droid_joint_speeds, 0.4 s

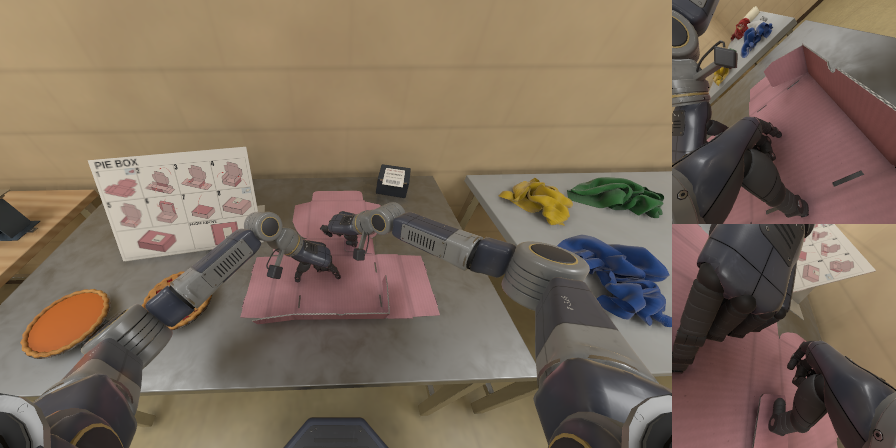R joints 23 70 -95 63 85 -30 -34, 630 -11 22, 29 2 -96, 40 91 14, 29, tips 15 17 107, 16 78 107, 6 44 75, -10 40 66, -22 39 60. L joints 33 52 -72 76 78 -71 -53, 496 49 13, 1 -1 -100, -9 100 -1, 71, tips 15 13 122, 15 -103 124, 6 -44 74, -10 -40 66, -22 -39 60. Torso joints 549. Base. Head 0 45. Camera 113 0 613, 71 0 -71, 0 -100 0

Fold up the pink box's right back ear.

[0.18, 0.18, 0.17, 0.07, 0.42, -0.43, -0.51, 0.69, 0.000, 0.000, 0.000, 0.000, 0.000, 0.000, 0.000, 0.000, 0.000, 0.000, 0.000, 0.000, 0.000, 0.000, 0.000, 0.00, 0.00, 0.00, 0.00, 0.00, 0.00, 0.00, 0.42, 0.000, 0.000, 0.000, 0.000, 0.000, 0.000, 0.000, 0.000, 0.000, 0.000, 0.000, 0.000, 0.000, 0.000, 0.000, -0.001, 0.000, 0.000, 0.000, 0.00, 0.00]
